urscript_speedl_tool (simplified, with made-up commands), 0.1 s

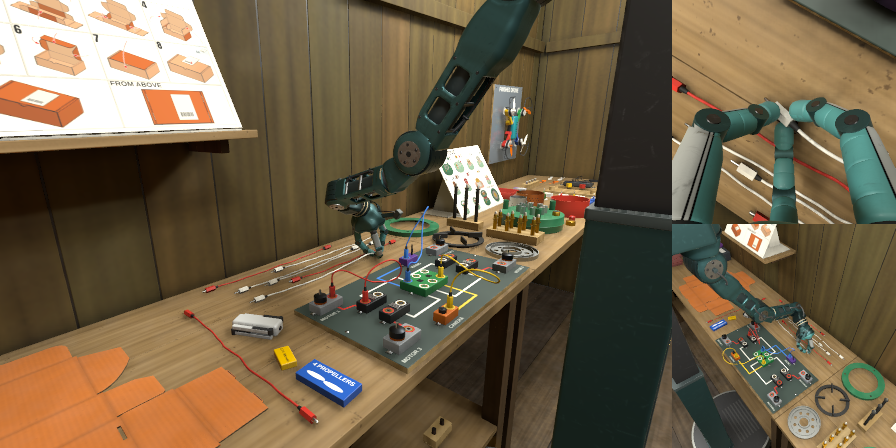R 110 377 1043, 26 94 22, -72 34 -61, 11, tips 0 -13 151, 13 7 152, -12 7 152. Base. Camera 396, -1 27 96, 100 3 0

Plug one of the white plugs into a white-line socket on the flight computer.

speedl(in_tool([0.003, -0.018, -0.054, 0.00, 0.00, 0.00]), a=5)
rq_move(255)
set_thumb([0.000, 0.012, -0.009])
set_index([-0.011, -0.006, -0.006])
set_middle([0.011, -0.006, -0.006])
set_base([0.000, 0.000, 0.00])
